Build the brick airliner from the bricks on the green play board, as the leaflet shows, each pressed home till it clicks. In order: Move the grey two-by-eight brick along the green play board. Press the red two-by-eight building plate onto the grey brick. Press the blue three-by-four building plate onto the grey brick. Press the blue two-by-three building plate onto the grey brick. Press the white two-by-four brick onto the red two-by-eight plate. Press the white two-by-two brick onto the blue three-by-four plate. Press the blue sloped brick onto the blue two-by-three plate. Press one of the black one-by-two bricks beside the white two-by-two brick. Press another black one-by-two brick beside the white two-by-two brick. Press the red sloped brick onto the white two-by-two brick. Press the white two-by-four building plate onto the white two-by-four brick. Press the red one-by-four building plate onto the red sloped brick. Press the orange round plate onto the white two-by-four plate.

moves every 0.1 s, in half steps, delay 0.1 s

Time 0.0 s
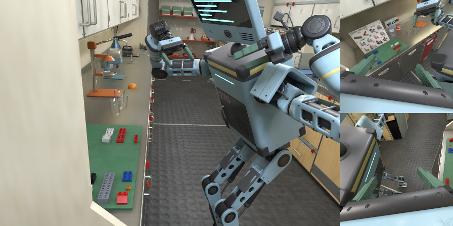C522 R518551523552559438417519448110e492576607 L560533449423551539559536572110e626562382

hold
B501501500
B503505501
B506509502
B510514503
B513518504
B515523505
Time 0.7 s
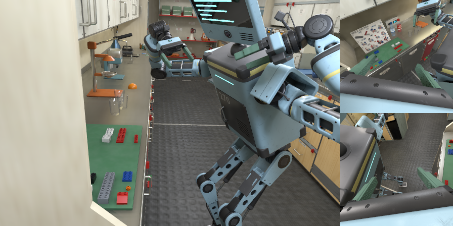C522 R517551520552559438417519448110e490576603 L559533446423551538559536572110e626562378

B517526506
B520529507
B522532507
B523534507
B524536508
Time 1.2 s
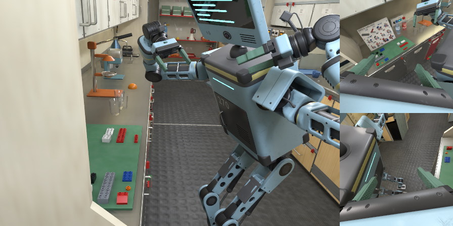C522 R511551500554559440418519446110e483576583 L555533427422551536557536574110e624562362

B525537508
B525538508
B525538508
B525537509
B524536508
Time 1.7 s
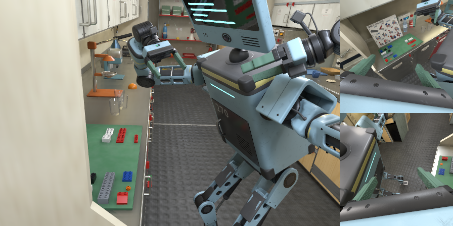C522 R505551473556559441420519443110e475576556 L551533402421551534555536575110e622562339

B523534508
B522531507
B520529506
B517526506
B515522505
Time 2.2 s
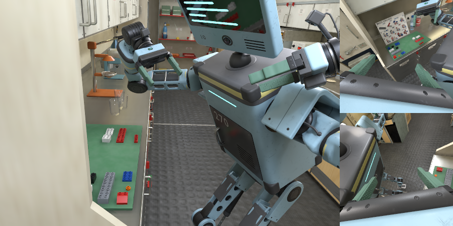C522 R500551450557559443422519441110e467576532 L548533380420551532553535577110e620562319

B512518504
B509514503
B506509502
B503504501
hold
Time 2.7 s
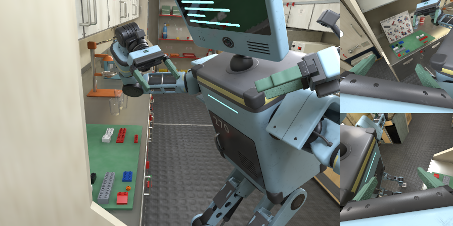C522 R498551437558559444422519440110e464576519 L547533368419551531552535578110e620562309

hold
hold
hold
R499502498500500500460
R493512495503502500460
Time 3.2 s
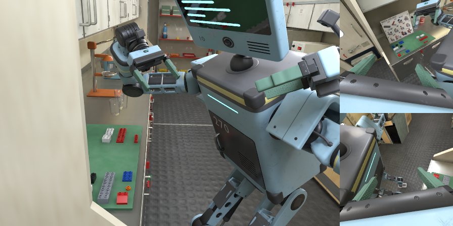C522 R498551438558559444422519440110e464576519 L547533369419551531552536578110e620562309

R485524492507508499460
R472548482514514498460
R460570474519518497470
R453586469523522499500
R450590466527524501500
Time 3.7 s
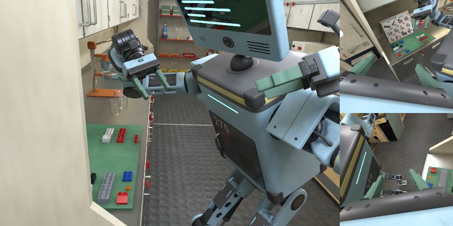C522 R492561434554563445418526449070e465579520 L547533368419551531552536578110e620562309

R449590462526522507500
R446590457526522515500
R439586455521522522500
R433582454516522526500
R431580456513520528500
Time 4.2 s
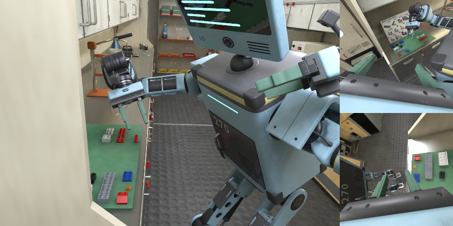C522 R478586423537579452407527474046e464581515 L547533368419551531552536578110e620562309

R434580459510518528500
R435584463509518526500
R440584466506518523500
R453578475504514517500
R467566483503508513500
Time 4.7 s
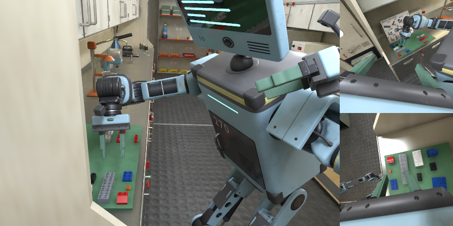C522 R460608413509590457400506492046e465585508 L547533368419551531552536578110e620562309

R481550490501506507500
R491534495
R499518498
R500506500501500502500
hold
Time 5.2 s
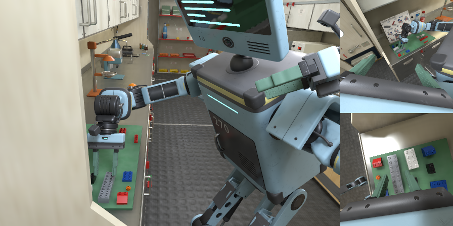C522 R456621410502590457400501497046e466590507 L547533368419551531552536578110e620562309

hold
R505502512500500500496
R509504526500498500500
R515508545
R519512557499498498500
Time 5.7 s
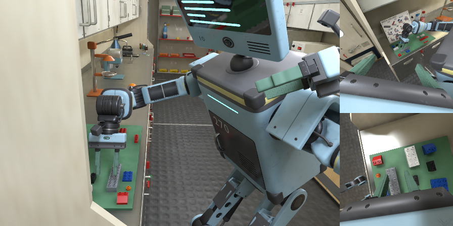C522 R456621413501591458400500497042e466590509 L547533368419551531552536578110e620562309

R516514550499498498500
R510514531500498500500
hold
R500504503
R498500501
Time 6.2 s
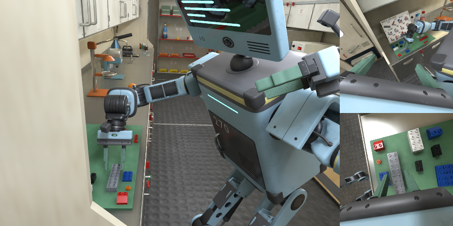C522 R460624423502591458400500495042e468592520 L547533369419551531552536578110e620562309

hold
hold
hold
R500506494
R502512490
R503518487
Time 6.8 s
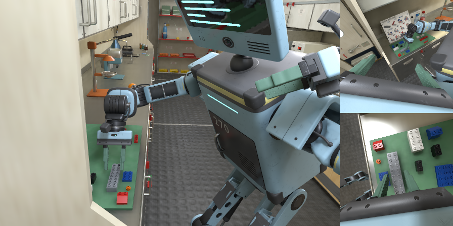C522 R460625423502591458400500495042e468592520 L547533368419551531552536578110e620562309

R503520487
R502518493
R500514497
R500508500
hold
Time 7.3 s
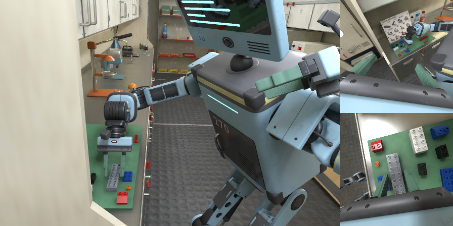C522 R460629420502591458400500495042e469594518 L547533368419551531552536578110e620562309

hold
R500500500500500500460
R500500500500500500460
R500500500500500500468
hold
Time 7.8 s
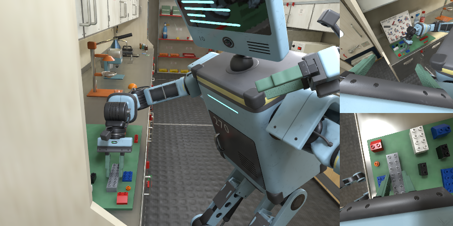C522 R460630420502591458400500495031e469594518 L547533368419551531552536578110e620562309

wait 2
R498488501
R496476508
R489476530
R481484558
R473492580
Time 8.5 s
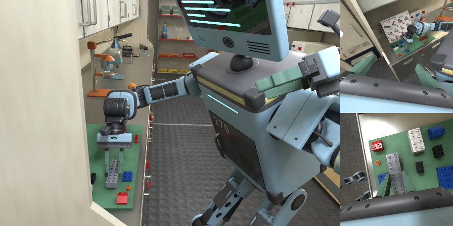C522 R459626423502591458400500495030e469593521 L547533368419551531552536578110e620562309

R467502591
R467506591
R469506584
R476508565
R485514544500502500500
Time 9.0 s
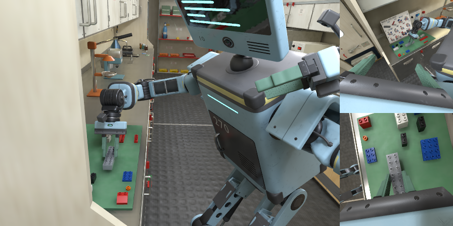C522 R451626446502591458400500495030e475589541 L547533369419551531552536578110e620562309

R491518523
R496518508
R500512503
hold
hold
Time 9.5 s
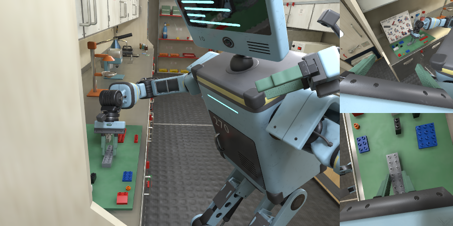C522 R449630453502591458400500496030e478589546 L547533368419551531552536578110e620562309

R500502500
R500502500500500500510
R500502500500500500507
hold
hold
R500498500
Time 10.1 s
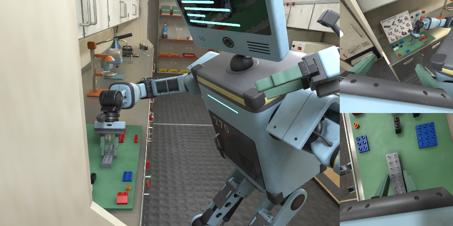C522 R449630453502591458400500496037e478589546 L547533368419551531552536578110e620562309

R500488500e496488501
R500478503
R501468520
R502466540
R506478566
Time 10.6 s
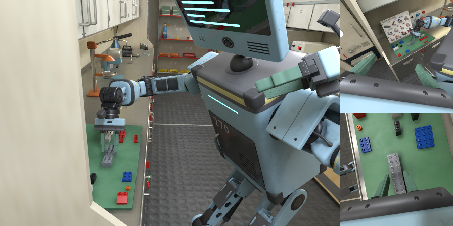C522 R449627453501591458400500496037e478587548 L547533368419551531552536578110e620562309

R508494587503500500508
R507500599
R506500597502498499500
R506500597
R506500597502500499500
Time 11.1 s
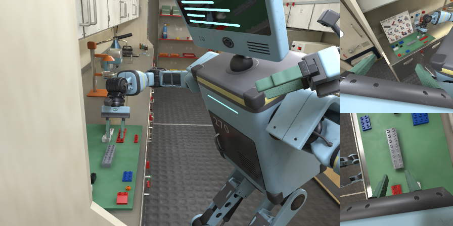C522 R451623477501591459400500496045e490578565 L547533369419551531552536578110e620562309

R506502591
R505502577
R503504553
R502508530502500499500
R502508512
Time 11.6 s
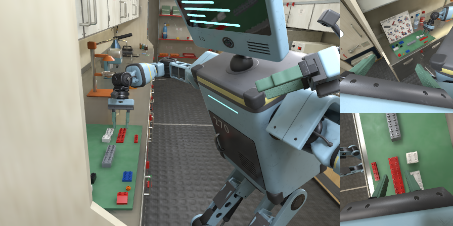C522 R452623499502592460400500495045e504567577 L547533369419551531552536578110e620562309

hold
hold
R500500500
R500502500
R500508494
R502516490501500502500
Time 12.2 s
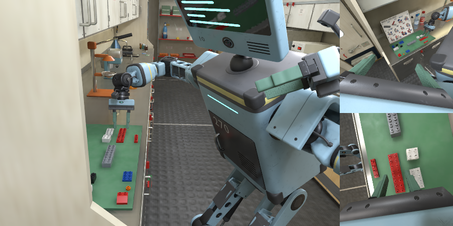C522 R453625500502592461400500495045e505566577 L547533368419551531552536578110e620562309

R503524487
R501528489
R501524492
R500518497
hold
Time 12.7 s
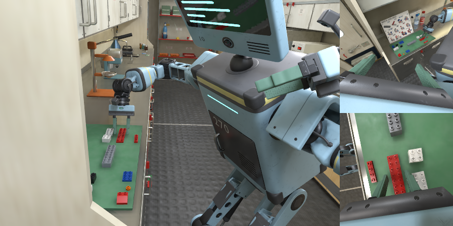C522 R453630498502592461400500495045e503569576 L547533368419551531552536578110e620562309

R500502500
hold
R500500500500500500460
R500500500500500500460
R500500500500500500460
R500500500500500500469
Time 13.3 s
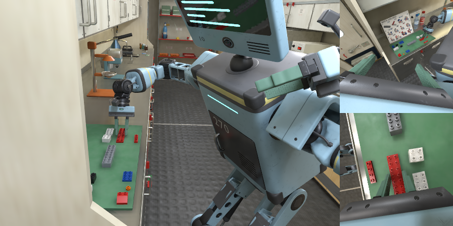C522 R453631498502592461400500495031e503569576 L547533368419551531552536578110e620562309

hold
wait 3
R500488500
R499474498500502500500
R498462491500508500500
R500458484500514500500
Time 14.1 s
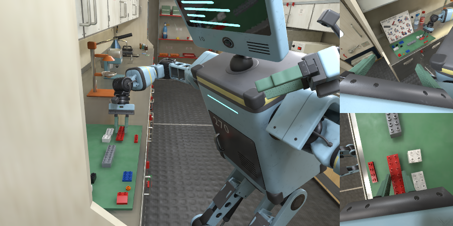C522 R453628497501592461400500497031e503569576 L547533368419551531552536578110e620562309

R497470474500524500500
R494484465500532500500
R493496464500536500500
R495500463500536500500
R493500464500536500500
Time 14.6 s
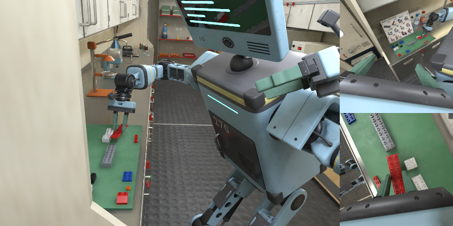C522 R452622489491592462403500523031e500570574 L547533368419551531552536578110e620562309

R493500464500536500500e475516479
R496500464500536500500e475514479
R496500464500536500500
R494500465500536500500
R494500465500536500500
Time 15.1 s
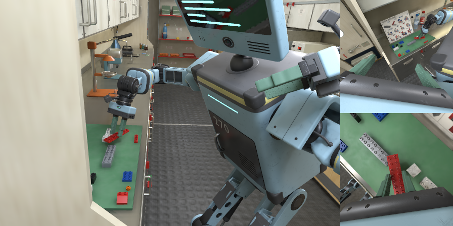C522 R450622479479592467416500554031e493575569 L547533368419551531552536578110e620562309

R494502465500536500500
R494500465500536500500
R497500466500536500500
R497500466500536500500
R496500467500536500500
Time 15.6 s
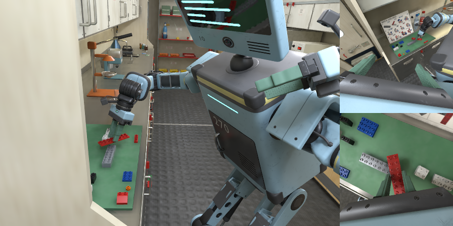C522 R449622470469592476439500579031e485583558 L547533368419551531552536578110e620562309

R496500467500536500500
R497500466500536500500
R497500466501536502500
R496500467501536502500
R496500467500536500500e474512441
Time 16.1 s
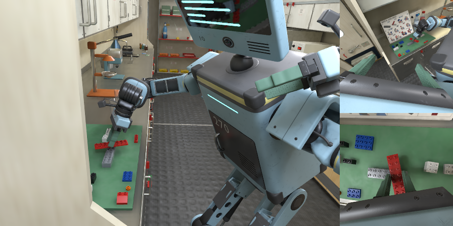C522 R448622461463592488469500595031e476589543 L547533368419551531552536578110e620562309

R497502469500534500500e478506446
R498506473500530500500e481500453
R497508481500520500500e487494469
R499514490500510500500e493496485
R500508497500504500500e496496495
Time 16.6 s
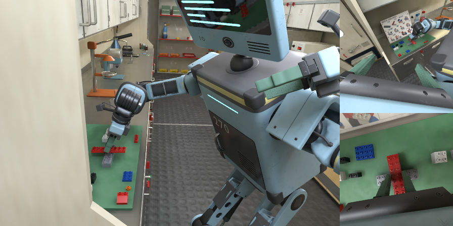C522 R447624454461592498495500600031e471590530 L547533368419551531552536578110e620562309

R502504499500502500500
hold
hold
R502502499
R502502499497498500500
R502504499
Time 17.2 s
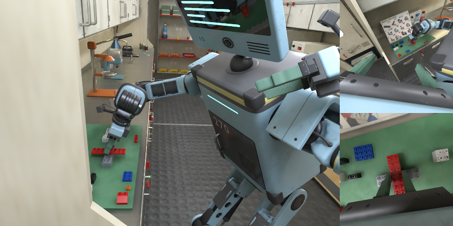C522 R447625453461592498496500600031e470590529 L547533368419551531552536578110e620562309

R500504500500500500500
R500506500
R500506500
R500512500
R500520500
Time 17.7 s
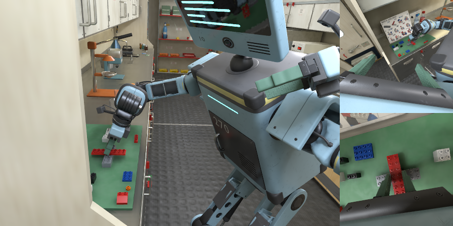C522 R447626453461592498496501600031e470591530 L547533368419551531552536578110e620562309

R500528500
R500532500
R500534500
hold
hold
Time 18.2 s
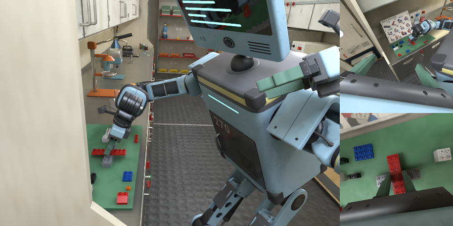C522 R447626453459591497496501600031e471591530 L548533369419551531552536578110e620562309

hold
R500534500
R500540500
R500540500
hold
hold
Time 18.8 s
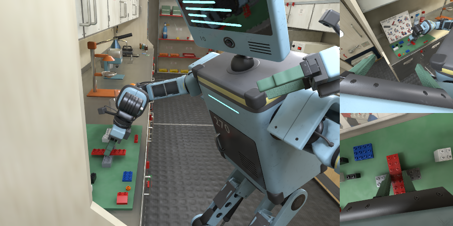C522 R447627453458591497496501600031e471592530 L548533369419550531552536578110e620562309

R500544500
R500550500
R500550500
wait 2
R501526502
R503508500
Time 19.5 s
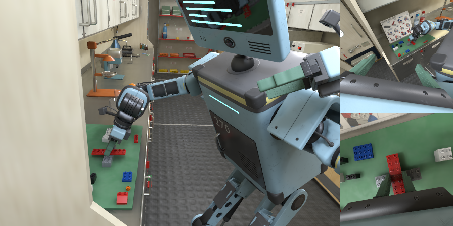C522 R447627453457590497496501600031e471592530 L548533369419550531552536578110e620562309

R502502499
R502502499500500497510
R502502499499500498507
hold
hold
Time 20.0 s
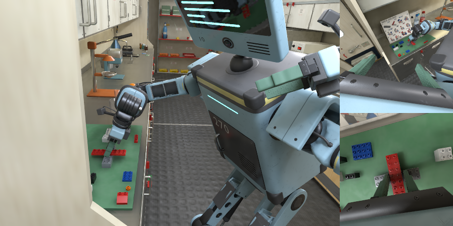C522 R447627453461592498496501600038e471592530 L547533369419551531552536578110e620562309

R498500501
R498494501
R500486500
R500474500500500503500
R497468500501500504462e492474499
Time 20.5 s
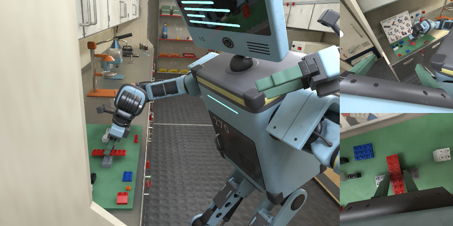C522 R447625453461592497496501600038e471591530 L547533368419551531552536578110e620562309

R496480501501500504500e493476501
R494498502501502504500
hold
hold
hold
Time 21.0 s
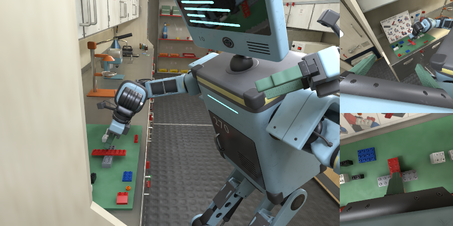C522 R446622454458591498497500600000e469588530 L547533368419551531552536578110e620562309

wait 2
R502506496
R503510495
R503512497
R502512499
R500518500
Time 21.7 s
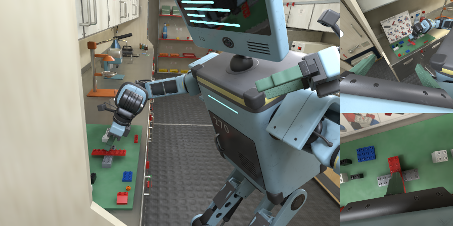C522 R447624453458591498497500600000e469588529 L547533368419551531552536578110e620562309

R500524500
R500526500
R500530500
R500532500
R500530500
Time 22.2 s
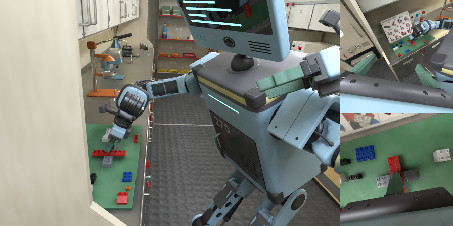C522 R447625453456590498497501600000e470590530 L548533369419550531552536578110e620562309

R500520500
R500510500
R500500500
R500494500500498497500
R500492500
